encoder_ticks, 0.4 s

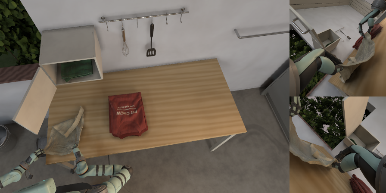R joints 33 37 -61 135 -8 -88 95, 432 -47 891, 65 17 -74, 72 19 67, 0, tips 13 35 103, 19 46 105, 7 45 105. L joints 25 84 -52 130 99 25 -48, 431 189 891, 53 -47 -71, -53 47 -71, 0, tips 14 -37 103, 19 -45 105, 3 -45 105. Torso joints 212. Base. Camera 15 -474 2335, 46 -7 -89, -15 -99 0
2424,2472,1354,3586,1959,1041,3131,0,13,35,103,19,46,105,7,45,105,2334,3000,1451,3530,3175,2337,1497,0,14,-37,103,19,-45,105,3,-45,105,212,0,0,2048

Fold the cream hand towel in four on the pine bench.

2428,2473,1357,3578,1964,1048,3132,0,18,66,84,15,22,92,4,34,98,2340,2994,1449,3521,3179,2330,1500,0,15,-50,98,17,-33,100,4,-40,102,212,-100,-11,2047
